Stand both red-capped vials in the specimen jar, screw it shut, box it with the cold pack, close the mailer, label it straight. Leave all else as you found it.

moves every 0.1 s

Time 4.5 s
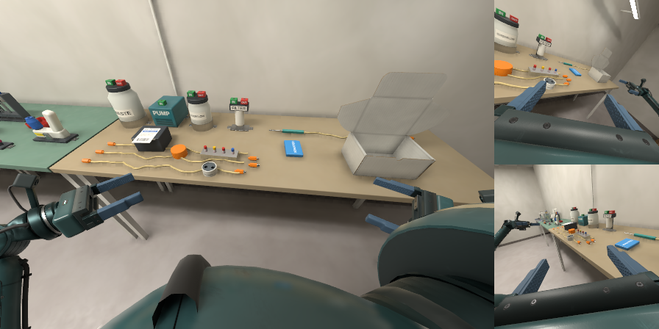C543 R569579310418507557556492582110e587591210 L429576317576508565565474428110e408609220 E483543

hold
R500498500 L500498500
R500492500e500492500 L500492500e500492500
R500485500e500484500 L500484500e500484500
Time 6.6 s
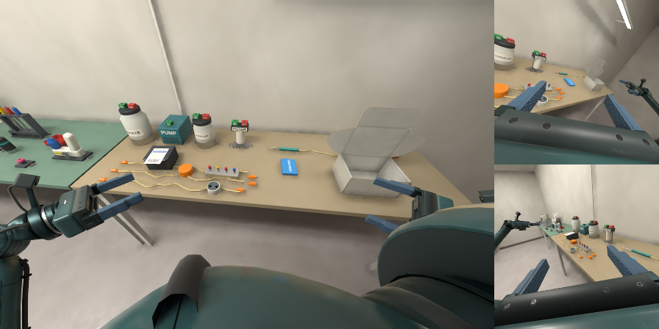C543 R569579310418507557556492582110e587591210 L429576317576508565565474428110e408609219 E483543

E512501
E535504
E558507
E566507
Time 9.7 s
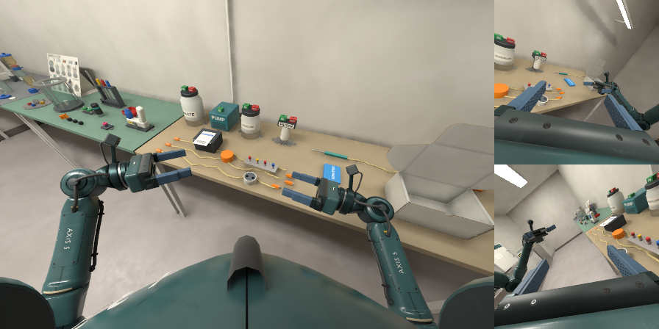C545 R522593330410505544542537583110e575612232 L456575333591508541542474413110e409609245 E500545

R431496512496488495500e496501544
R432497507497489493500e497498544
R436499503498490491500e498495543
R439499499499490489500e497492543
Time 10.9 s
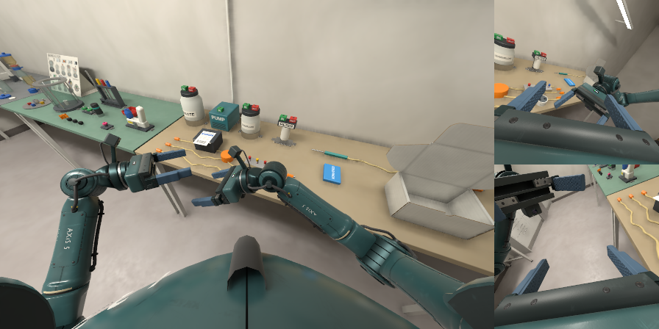C545 R463599327413545518528517595110e571600279 L456575333591508541542474413110e409609245 E500545

R487513496506498491500e499485520
R490512497506498492500e499487517
R493510498505499493500e499488514
R495509499504499494500e500489512
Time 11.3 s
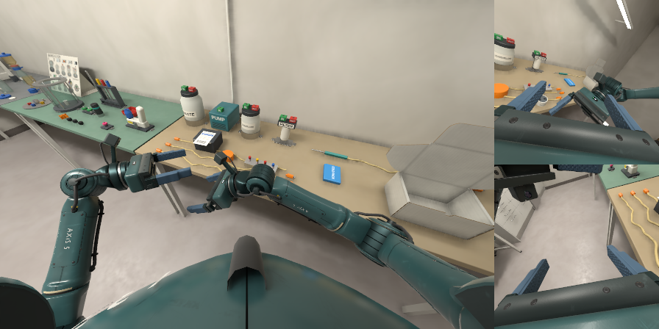C545 R458605326419555520527505596110e570594287 L456575333591508541542474413110e409609245 E500545

R496507500504499496500e500491509
R498506500503499497500e500494507
Re500497504
R500501500500500499500
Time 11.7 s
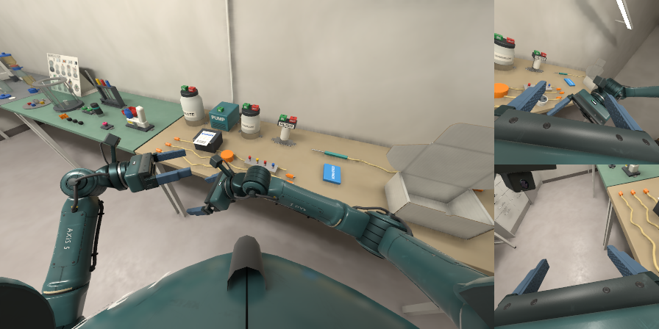C545 R458607326421557521526500597110e570591290 L456575333591508541542474413110e409609245 E500545

hold
hold
R500505510500500500460 L493509502500502504460
R500511521500500500460 L485519505501503508460
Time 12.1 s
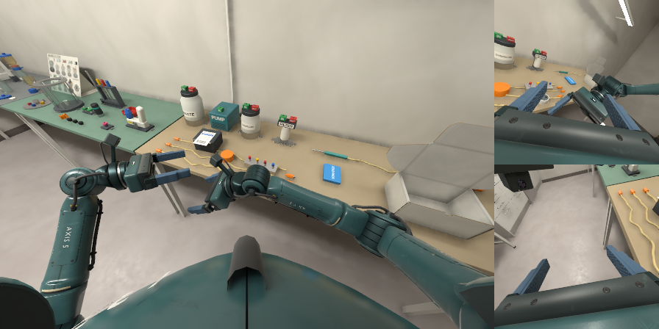C545 R458608329421557521526500597103e570591290 L454577333591511539541476412101e407608246 E500545

R500516532501500500460 L476529509501505512460
R500518536501500500460 L470536511502506514460
R500515531500500500460 L467540511502507516460
R500511522500500500460 L466541511502507517460
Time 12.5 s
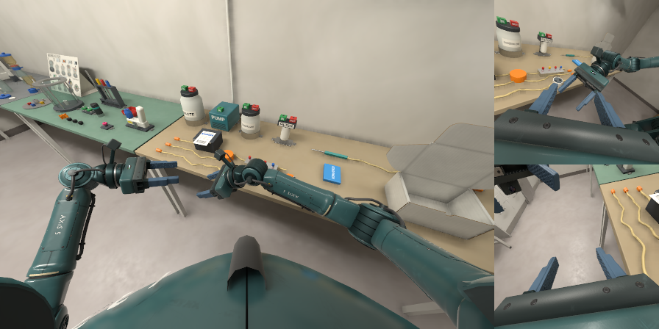C545 R457615341421557521526500597067e567589293 L441593337590529532537486408065e400604249 E500545

R500505511500500500460 L466541512501507518460e484486516
R501502503500501500466 L466541512501507517467
L467539511502507516500
R500500500 L469535510502506515500
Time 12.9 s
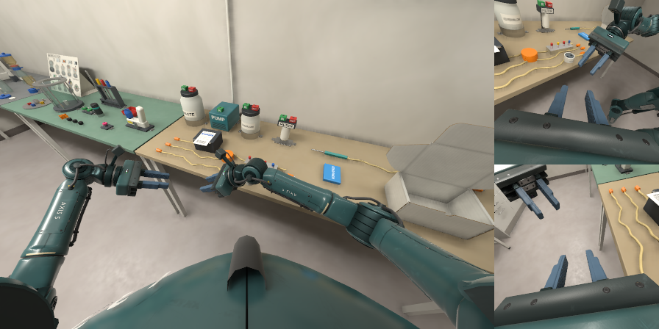C545 R458616343421557522526500596035e566588294 L429608342585547524530495405034e393598256 E500545

L476527508501504512500
L484519506500503509500
L492509503
hold
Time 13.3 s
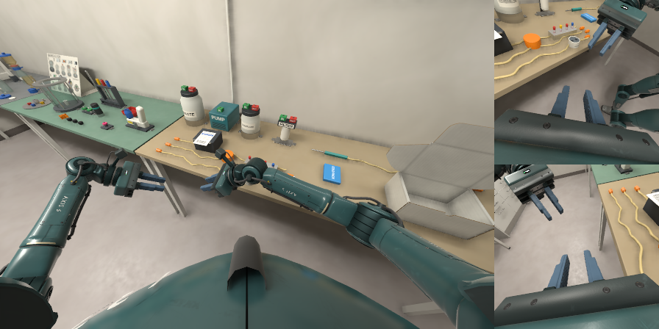C545 R458616343421557522527500596028e566588294 L421616344579557521525500403028e391595260 E500545

L500500500
hold
B501500499
B507498491
B519495476
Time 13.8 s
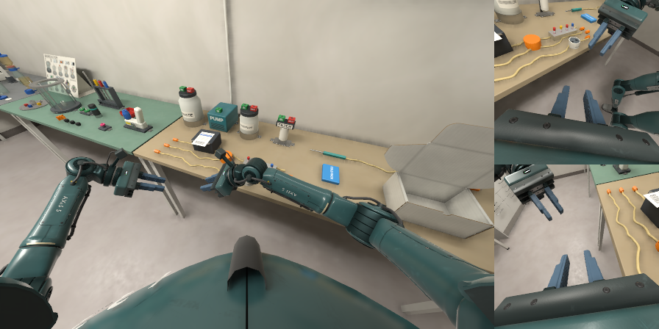C545 R458616344421557522527500596028e565588294 L421616344579557521526500403028e391595258 E500545

B534490459
B546486444
B553483435
B556482431
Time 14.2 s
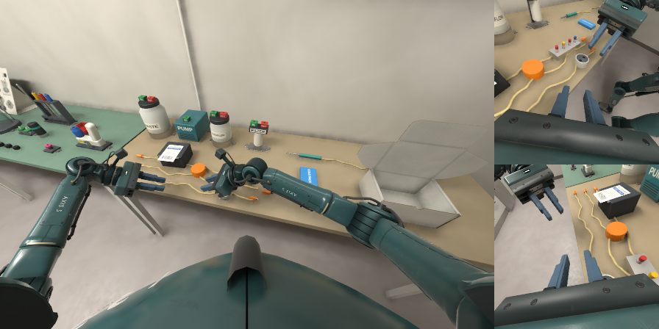C545 R458616343421557522527500596028e563588292 L421616344579557521526500403028e389595254 E500545

B555482432
B549484438
B541487448
B530491462
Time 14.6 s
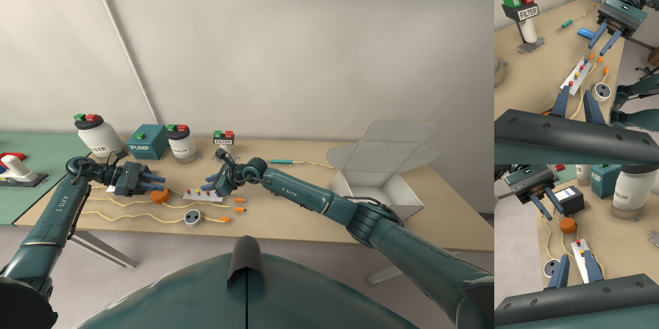C545 R457616343421557522526500596028e564588293 L421616344579557520525499403028e389594256 E500545

B515496481
R499499498 L499499498501500500500
hold
L499500499
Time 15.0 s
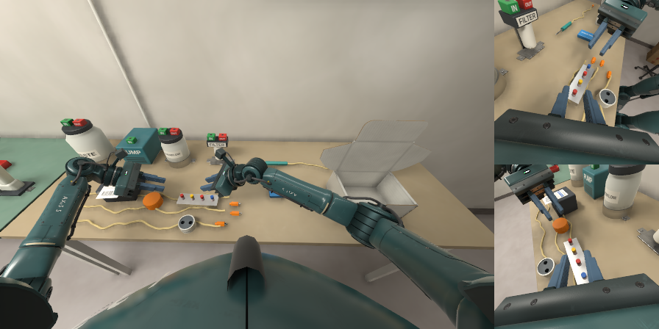C545 R458616343421557522527500596028e566588294 L421616344579557521525500403028e391595260 E500545

hold
hold
hold
R500502500 L500501500
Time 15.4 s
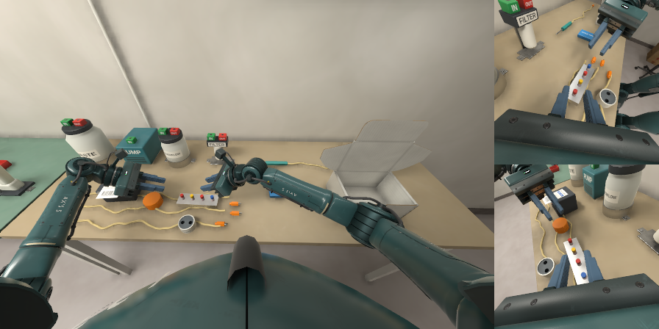C545 R458616343421557522527500596028e566588294 L421616344579557521525500403028e391595259 E500545

R502510499 L502509500
R504519497 L504518499
R505522497 L504521499
R504519498 L503517499
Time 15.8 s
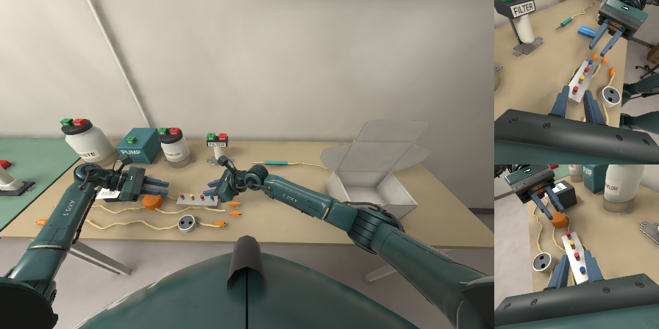C545 R459623342421557522527500596028e566590292 L422623344579557521525500403028e392596259 E500545

R502511499 L502510500
R501504500
hold
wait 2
R493507500 L506507501
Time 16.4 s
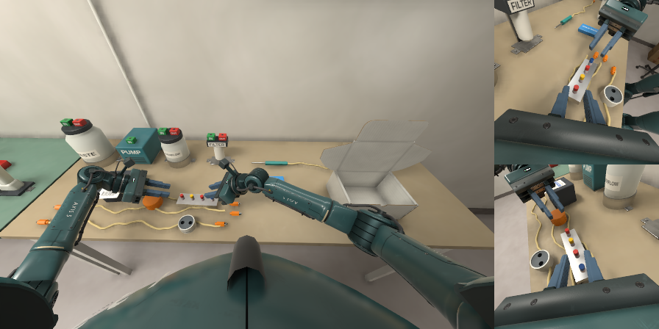C545 R459625342421557522527500596028e567591291 L423625344579557521525500403028e393597259 E500545

R486514501 L514515502
R482518501 L519521503
R482519502 L519521504
R484517502 L517518504
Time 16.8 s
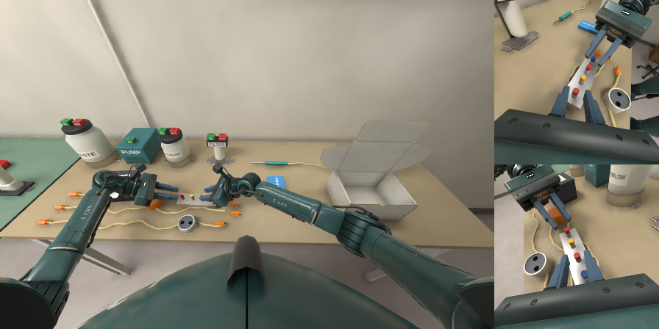C545 R453632343421557522526500596028e559593291 L429632345579557521525500403028e397599259 E500545

R488512503 L513513503
R493507502 L507508502
hold
L501500500
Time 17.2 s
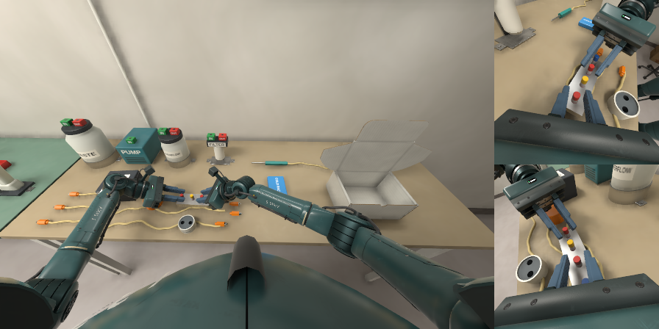C545 R449635344421557522527500596028e555593291 L433636346579557521525500403028e399600260 E500545

R500500500500500500472 L501499500500500500472
L500500500
hold
hold
